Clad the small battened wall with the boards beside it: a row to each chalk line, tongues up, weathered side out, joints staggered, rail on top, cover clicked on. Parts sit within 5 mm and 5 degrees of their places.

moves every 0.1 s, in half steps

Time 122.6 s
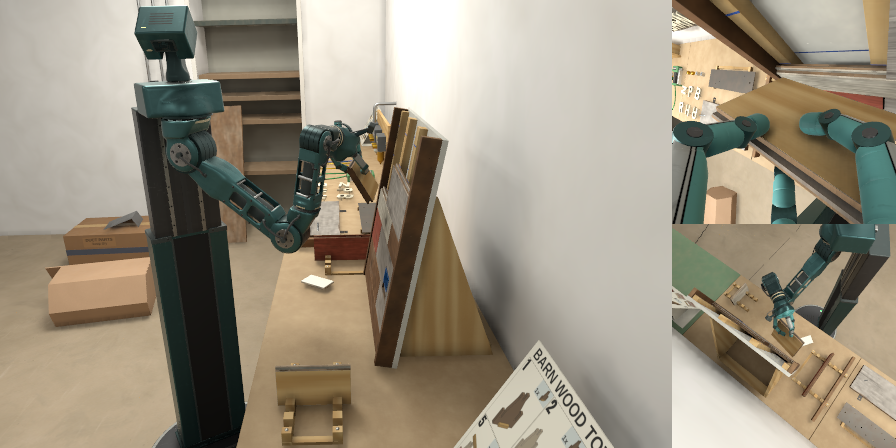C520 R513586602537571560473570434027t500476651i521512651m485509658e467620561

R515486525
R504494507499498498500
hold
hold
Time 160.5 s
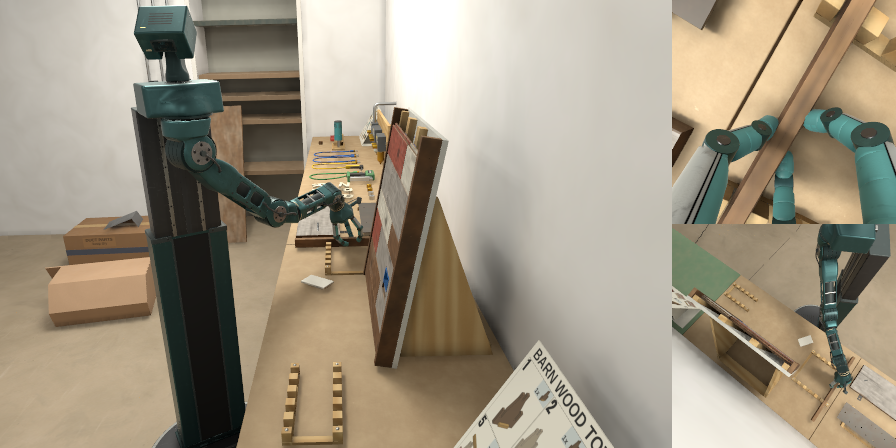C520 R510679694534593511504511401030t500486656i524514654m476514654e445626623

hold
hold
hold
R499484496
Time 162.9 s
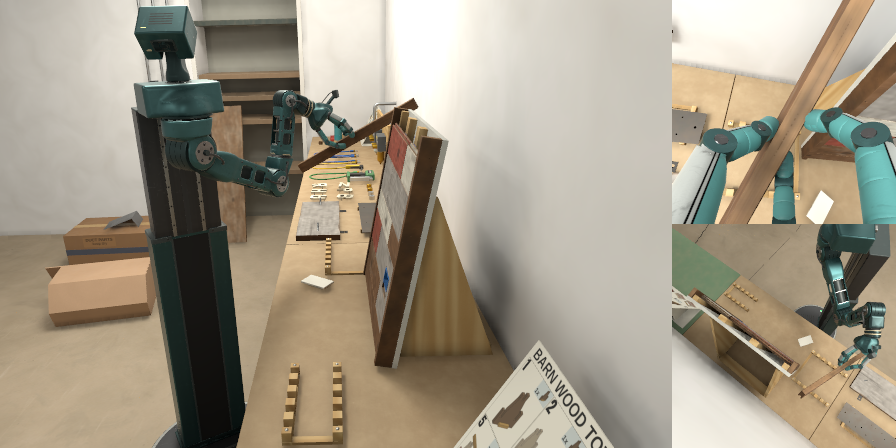C520 R507575669578562491473521406030t500487655i524514654m476514654e445605641

R498412438508522485500
R502420431511524487500
R508428421512524491500
R514440413515526494500
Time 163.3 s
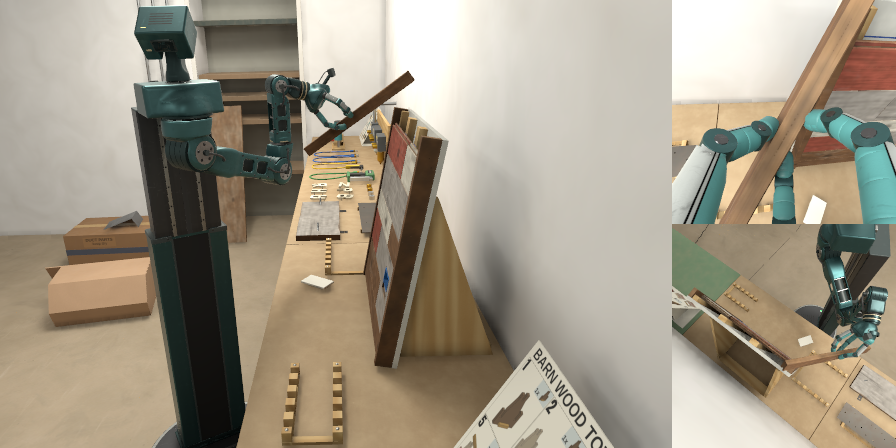C520 R507557654581555482460531414030t500487655i524514654m476514654e449596643

R520452407517530495500
R525466402520530497500
R528476399521530501500
R530484398521530502500
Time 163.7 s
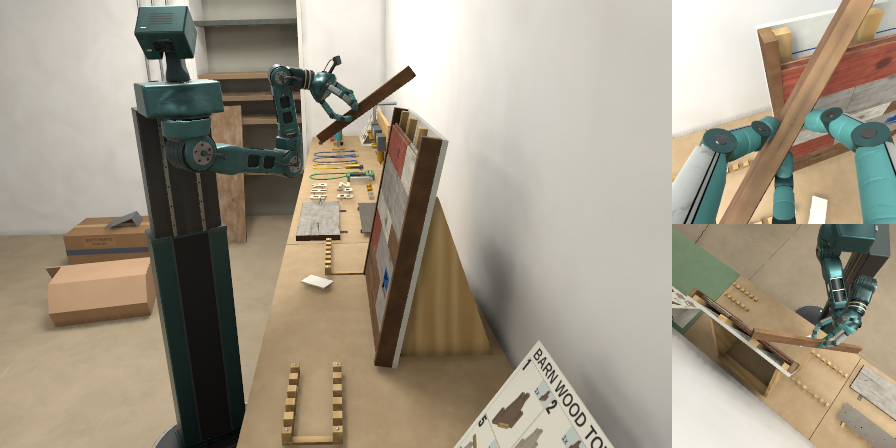C520 R512549633577557473443543430030t500487655i524514654m476514654e459589637

R531490400521530502500
R531496400521530502500
R531498400521532502500
R529498401521532502500
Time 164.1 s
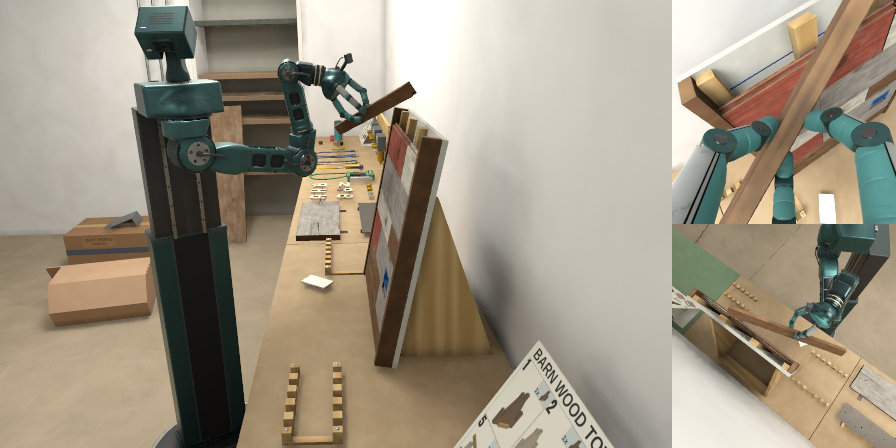C520 R519548611569564466428552453030t500487655i524514654m476514654e470586625

R529500401521530502500
R528502399521530502500
R528502399521530502500
R526502404519528503500
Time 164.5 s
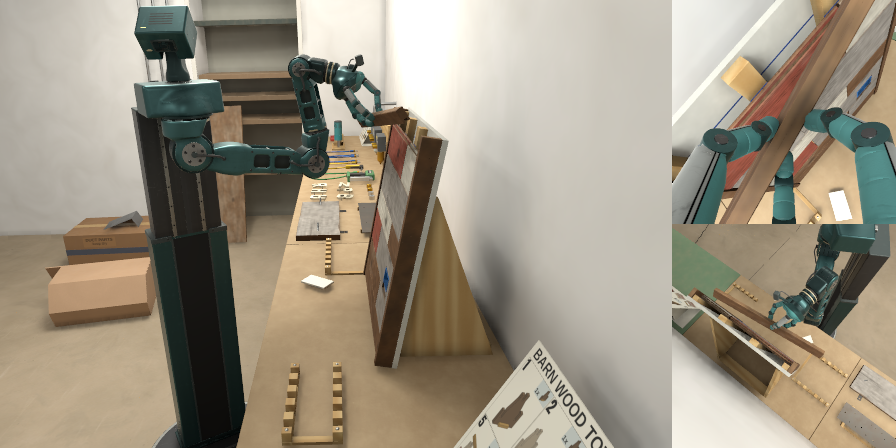C520 R525549589559572463419556480030t500487655i524514654m476514654e480583608

R523502411517526502500
R521502424515524500500
R515502440513518501500
R508500467506510500500
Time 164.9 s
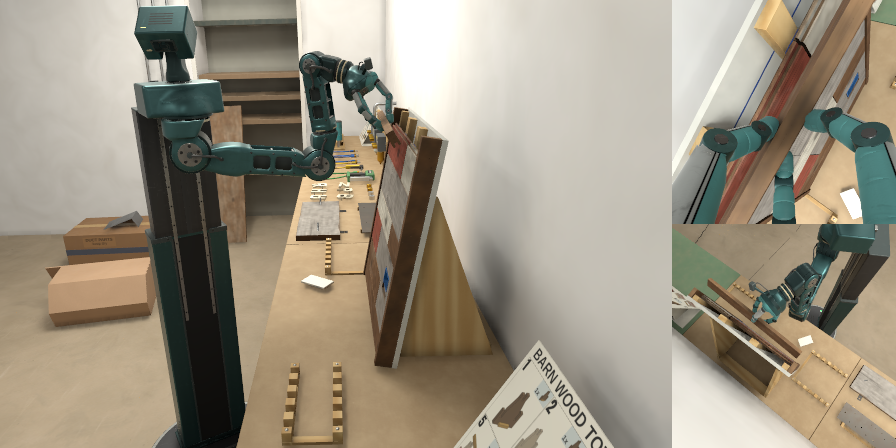C520 R529550572551577462417556501030t500487655i524514654m476514654e485581594

R502500491502504499500
hold
hold
R498498501
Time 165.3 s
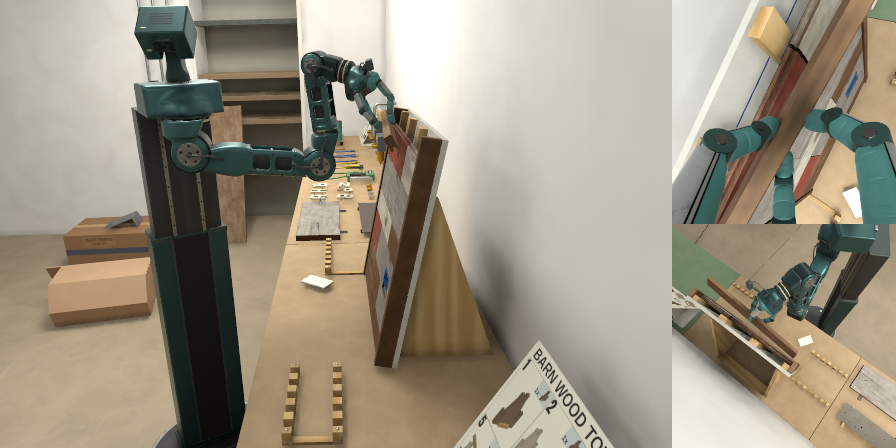C520 R530550571551578462417556503030t500487655i524514654m476514654e485581593

hold
hold
R498498499
hold
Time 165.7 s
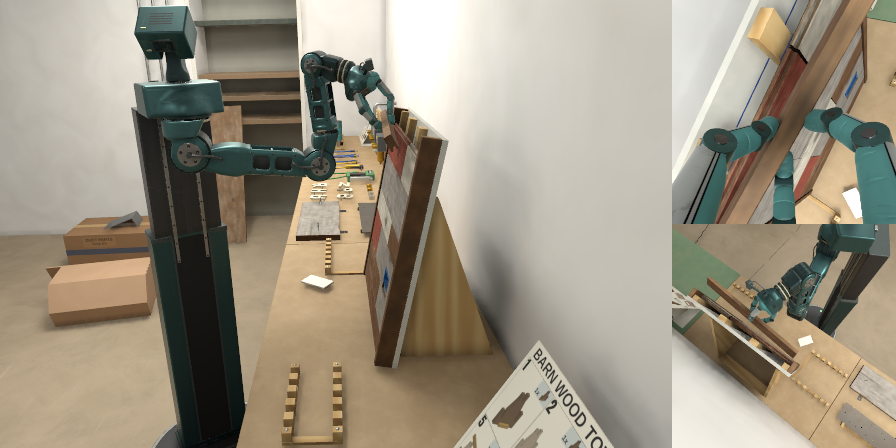C520 R530550570551578462417556503030t500487655i524514654m476514654e485581593

hold
hold
R501500502499498498500
R505502503499496498500
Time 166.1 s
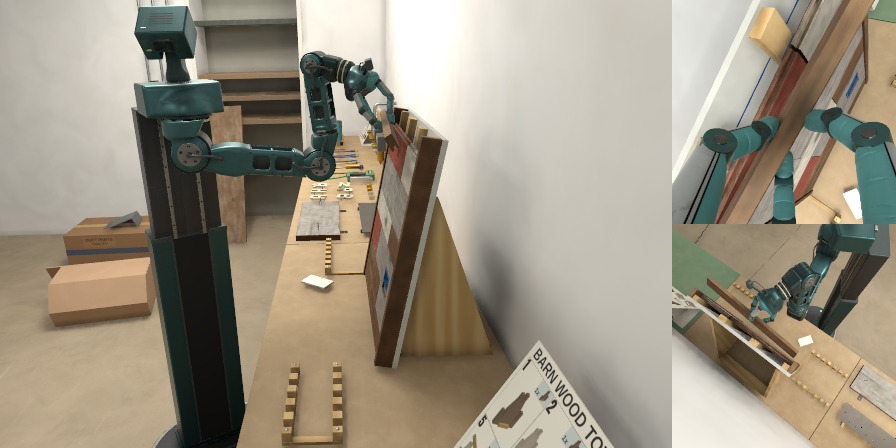C520 R530550571552577463417556502030t500487655i524514654m476514654e485581593

R515504502501496504500
R525504501502498508500
R526504503500500506500
R522504504499500504500
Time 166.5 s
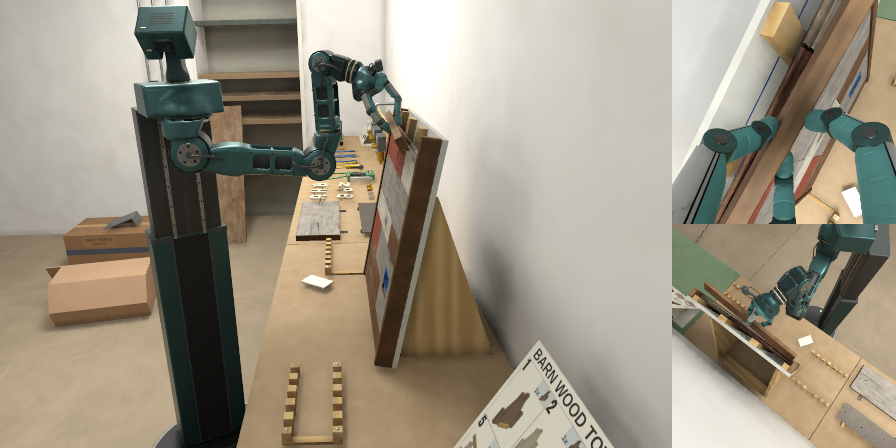C520 R535551571548580463415552502030t500487655i524514654m476514654e485580591

R513502509
R505500511
R506500509500498500500
R511500503502496499500
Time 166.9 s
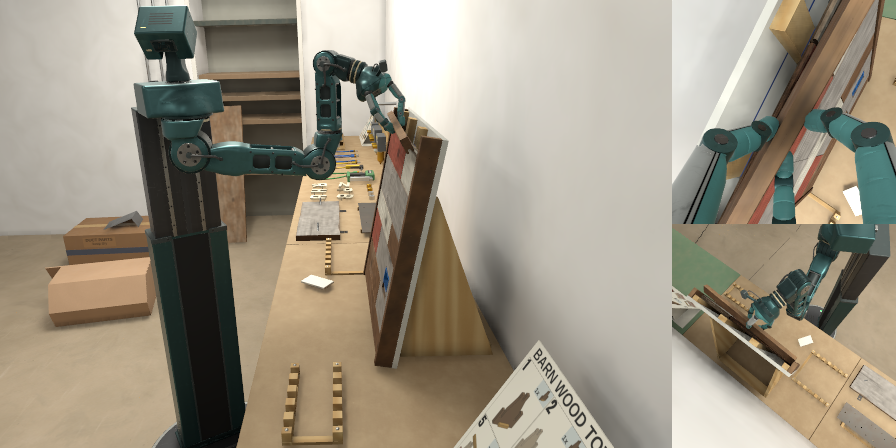C520 R537552573548580464414552501030t500487655i524514654m476514654e485580592

R516502500502492499500
R516506500502492499500t500509495i497498499m503498498
R510508499t500515491i495497497m505497496
R502508501t500521486i493496496m507496494
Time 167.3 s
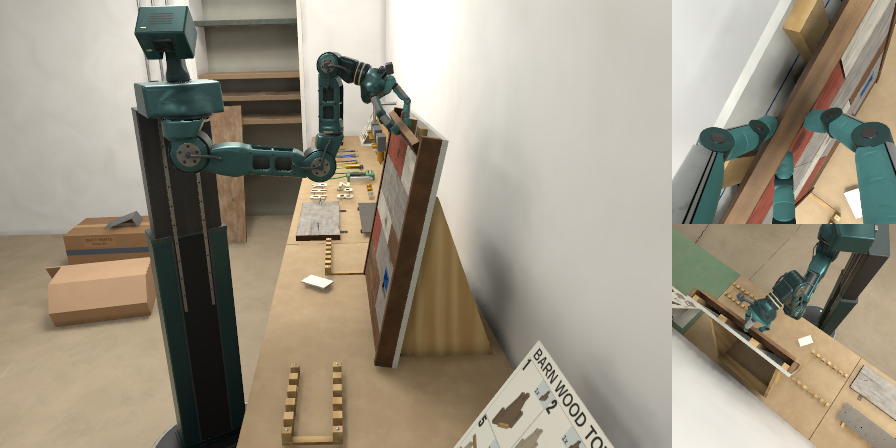C520 R540553572550580467415552498030t500485655i524514653m476514653e485581590

R498508501t500529481i491495495m508495494
R498506501t500534476i490494495m510494495
Rt500537474i488493495m512493496
R501502502
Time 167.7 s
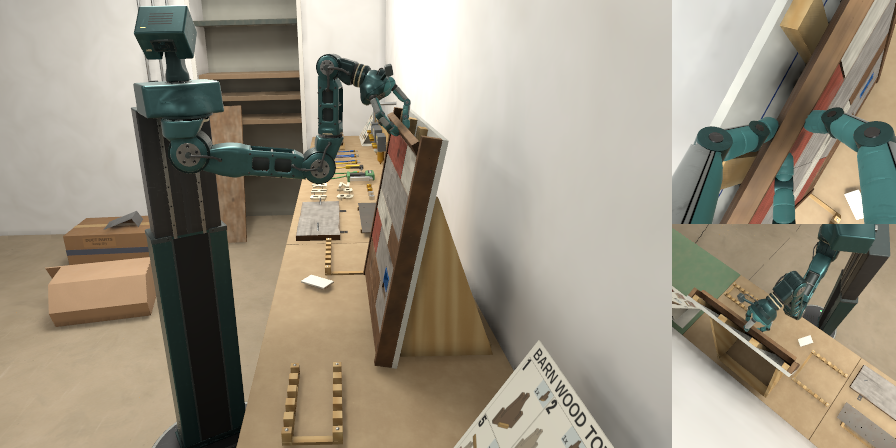C520 R539554572550580467415552498030t500486653i524514652m476514652e485582590

hold
hold
R502494501
R501486502
R490482501
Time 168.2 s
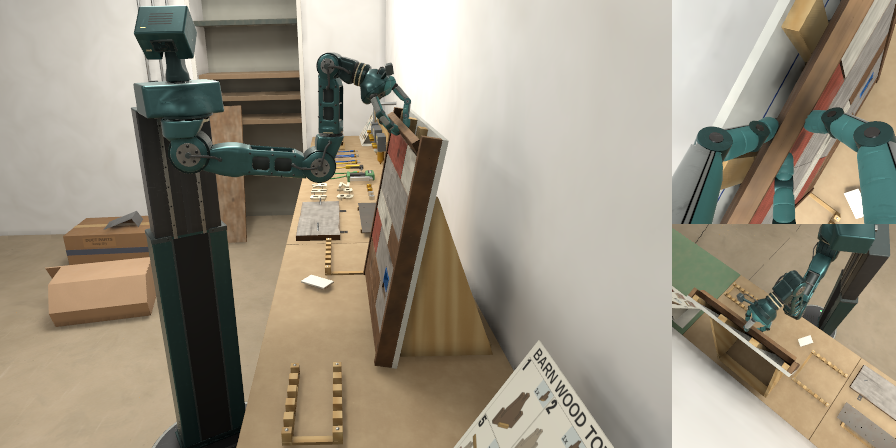C520 R540553572550580467415552498030t500486653i524514652m476514652e485581590

R475484501
R465486501
R465490501t500510498i497498501m503498501
R477494500t500517495i495497501m504497501
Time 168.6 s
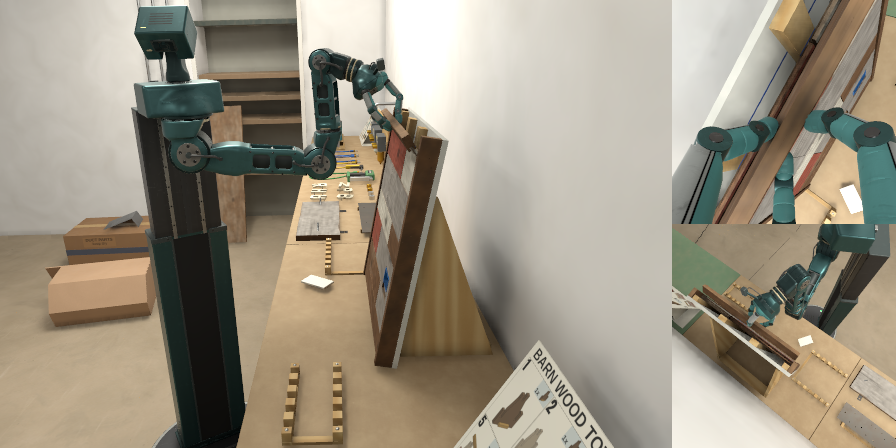C520 R534550573550580467415552498030t500485654i524514652m476514652e485579591

Rt500524491i493496501m506496501
Rt500531485i491495499m508495499
Rt500537477i490494496m510494496
R498498499t500540470i488493494m512493494
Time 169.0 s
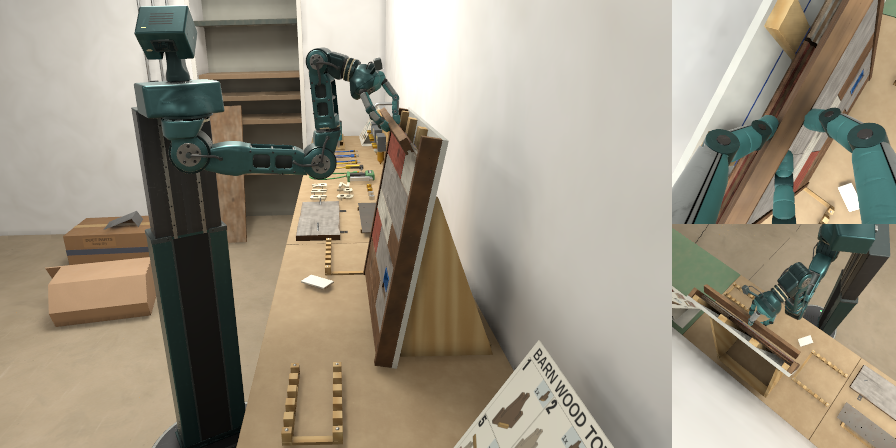C520 R533550572550580467415552498030t500486656i524514655m476514655e485579591

R486500495495504491500
R479502491494510485500
R496504493t500513492i496498497m504498498
R520504499499502502500t500518487i494497495m506497496
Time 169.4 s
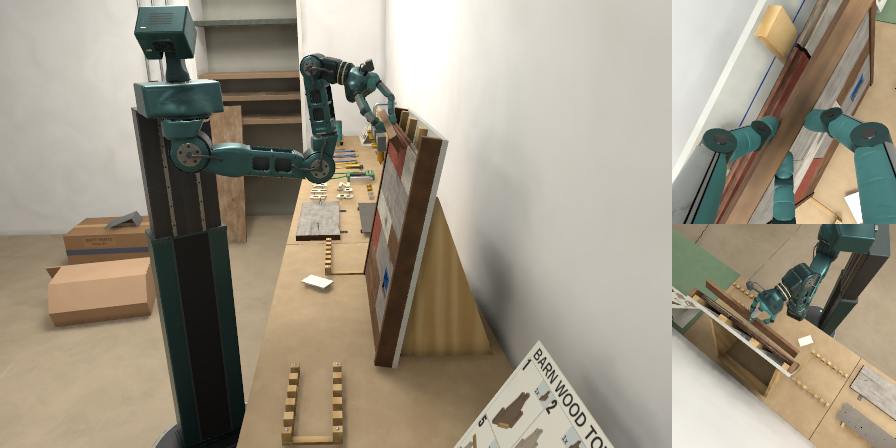C520 R531550571554576463418558500030t500486655i524514654m476514654e484583592

R527506501500502508500t500524483i492496494m508496495
R522504504500502506500t500530478i491495494m509495495
R513502509t500536475i489493495m511494495
R505498511500498500500t500536476i486492496m513492496
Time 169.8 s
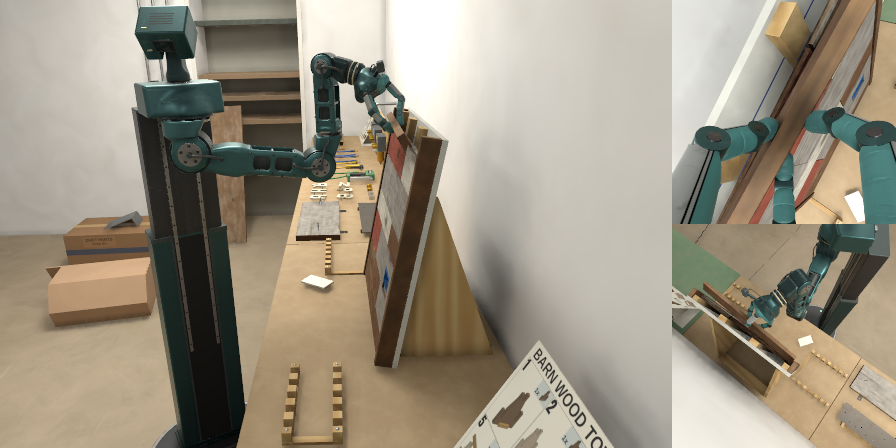C520 R536552572550578462416554501030t500486653i524514651m476514652e485582593

R504500507500496500500
R509500502500494500500
R516504500502494499500
R518504499502494499500
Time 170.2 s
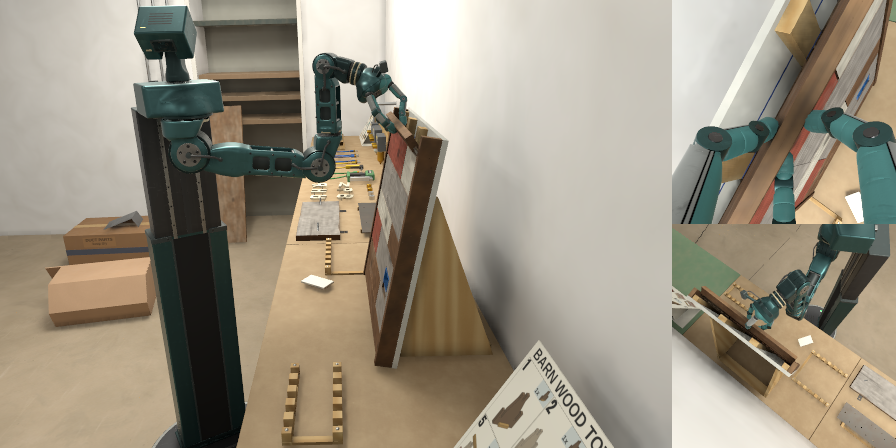C520 R538552572551578465416554499030t500486653i524514652m476514652e485582591

R513508501
R502508501499498498500
R498508501
R498506501
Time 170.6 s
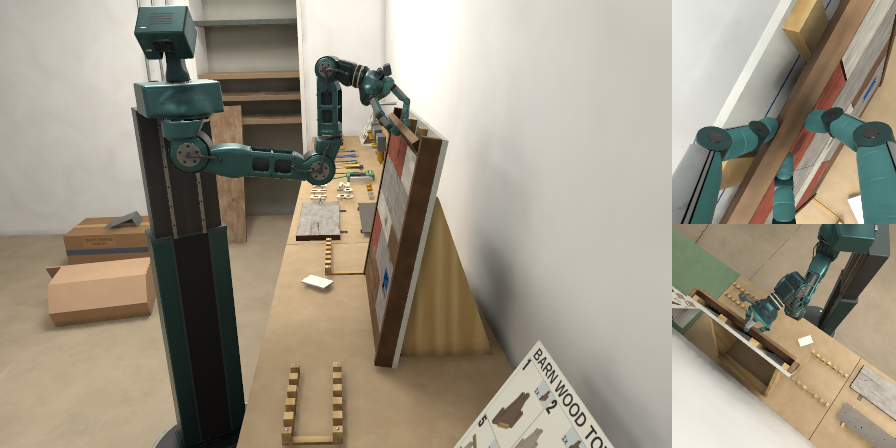C520 R540554572552578466416555497030t500486653i524514652m476514652e485583590

R500506500
hold
R500502500
hold
Rt500506499i498499500m501499500
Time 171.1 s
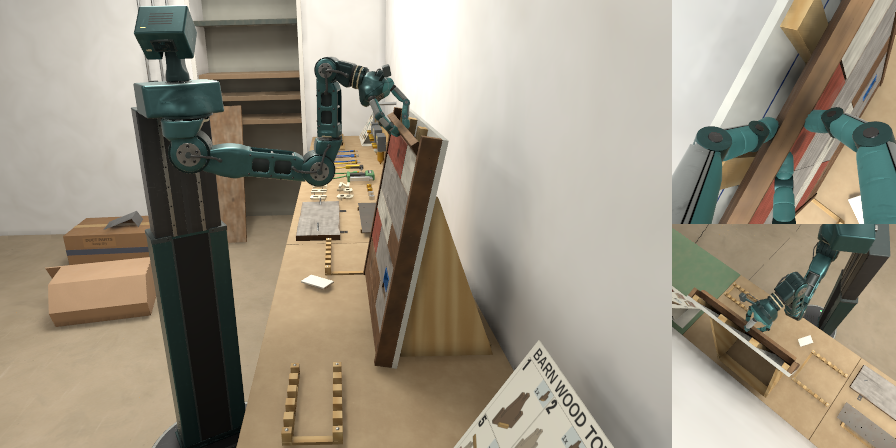C520 R539554572552578466416555498030t500486653i524514653m476514652e485584590

Rt500502500i499500500m501500500
Rt500500499i501500500m499500500
Rt500501499i501501500
Rt500500499i502501500m498501500
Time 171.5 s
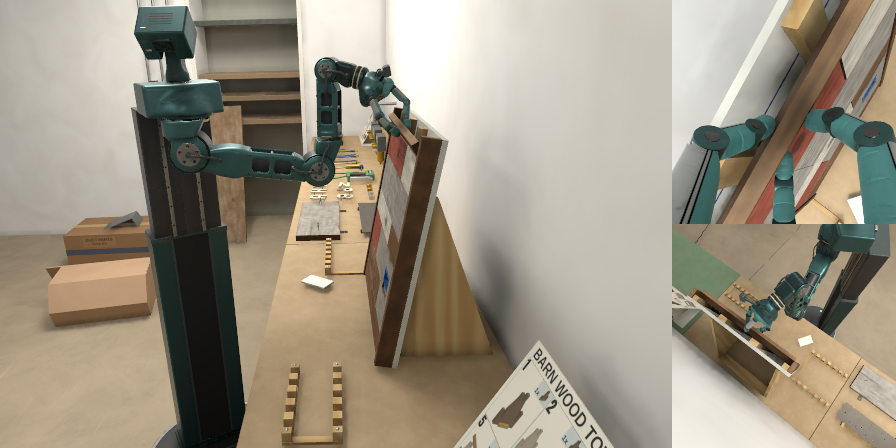C520 R539554572552578466416555497033t500482654i525515653m475514653e485584590

Rt500500499i503501500m497501500
R498498501499500498500t500496499i504502500m495503500
R498496499501500496500t500490498i504502500m497502500
R498496499501500496500m499500500
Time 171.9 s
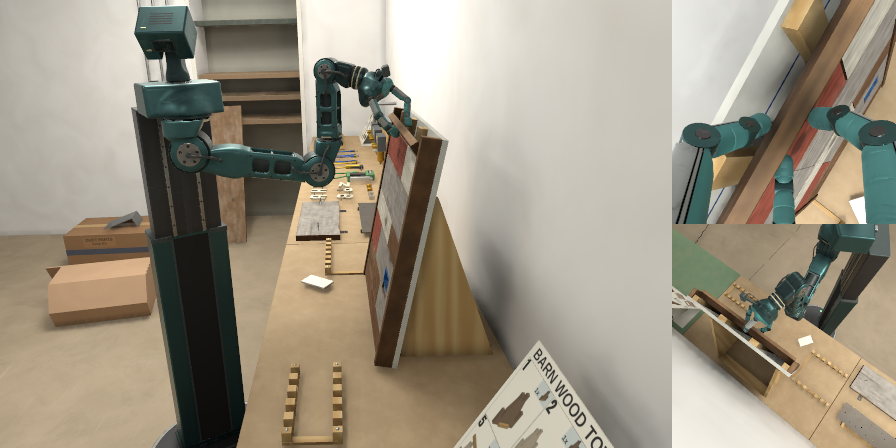C520 R539554572554577466417556497044t500476653i529517653m471516653e484584590

R498496499500502494500t500495500m502499500
R496494499500502492500i500500499m503498500
R496492501499500490500t500501500m503498500
R496490501499500488500i498499500m503498500
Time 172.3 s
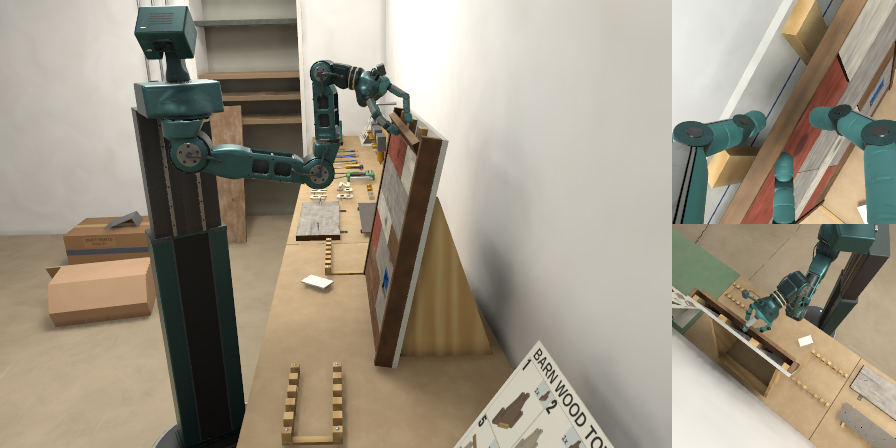C520 R539552572558573465421562497044t500473653i530517652m474515653e484586591

R498490501501500487500i497498500
R502492499501500487500i496498500
R506494498500500485500i496498500m502499500
R506498498501500487500i496498500
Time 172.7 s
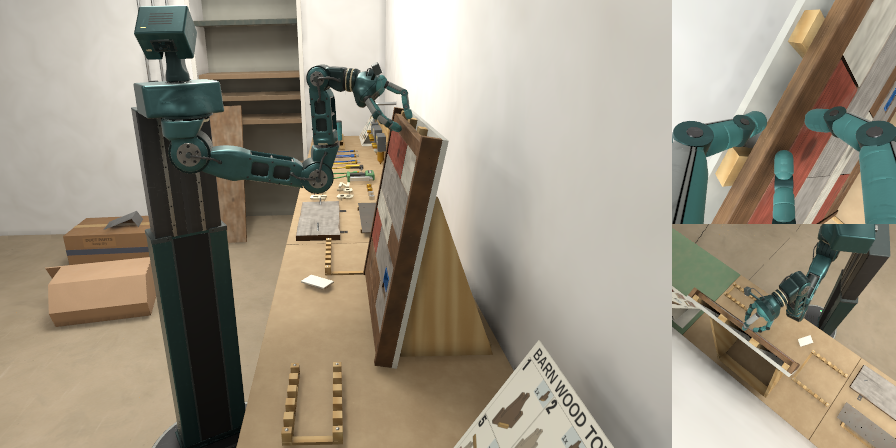C520 R539551572566567466428569498039t500474652i526515652m476514653e483589591

R502498499500500492500i497498500
hold
hold
R477490500t500497500i502501500m498501500
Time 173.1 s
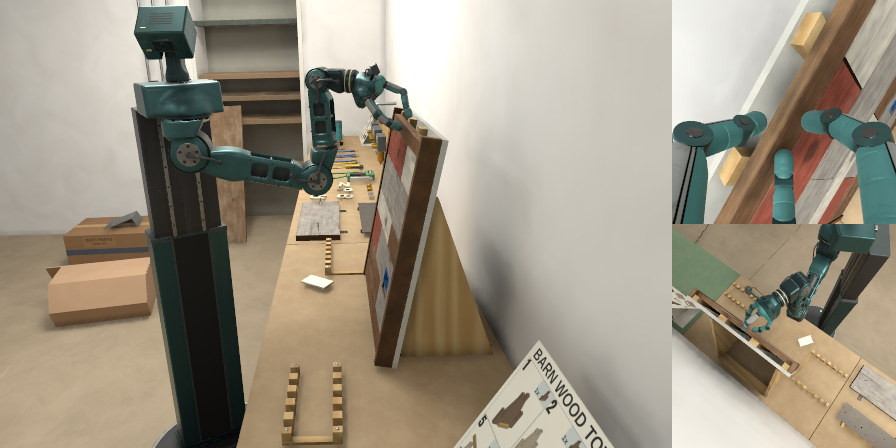C520 R539550572567566465430571498037t500474652i523513652m477513653e483591591

R451482503t500491500i507504500m492505500
R436500524493494504500t500486500i512507500m488507500
R436526547486486508500t500484500i515509500m485509500
R447550562482480509500t500488500i512507500
